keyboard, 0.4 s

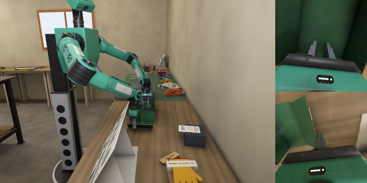R -28 521 1027, 0 100 -1, -12 -1 -99, 0. L 55 551 1421, -2 94 -33, -100 1 9, 31. Base. Camera 569, -1 28 96, 100 2 0

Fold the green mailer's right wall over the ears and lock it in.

R> d19 r67 w69 l5 z18 L> x1
